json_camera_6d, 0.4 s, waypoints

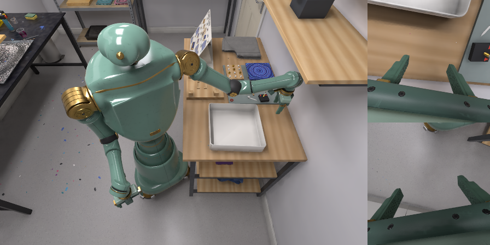R -280 410 1030, 2 58 82, 87 -42 28, 110. L 545 -94 1130, 2 57 82, 12 -82 57, 76. Base. Camera 1797, -2 -58 -82
{"right": {"position": [-0.280, 0.410, 1.030], "rotation": [-0.500, -0.702, 0.507, 0.866, -0.416, 0.278], "gripper": 0.110}, "left": {"position": [0.545, -0.094, 1.130], "rotation": [-0.992, -0.088, 0.086, 0.121, -0.815, 0.567], "gripper": 0.076}, "base": [0.000, 0.000, 0.000]}

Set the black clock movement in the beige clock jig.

{"right": {"position": [-0.280, 0.410, 1.030], "rotation": [-0.500, -0.702, 0.507, 0.866, -0.416, 0.278], "gripper": 0.110}, "left": {"position": [0.543, -0.215, 1.244], "rotation": [-0.996, 0.085, -0.038, -0.091, -0.822, 0.562], "gripper": 0.076}, "base": [0.000, 0.000, 0.000]}
